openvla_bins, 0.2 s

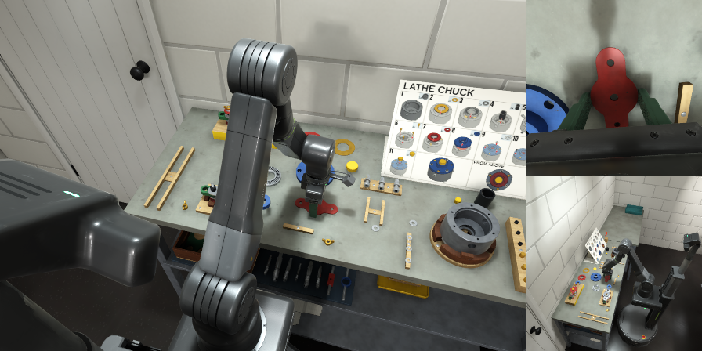R 160 86 1128, 6 66 75, -30 73 -62, 65. Base. Camera 921, -7 -66 -75

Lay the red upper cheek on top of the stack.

127 118 118 128 128 128 131 128 128 128
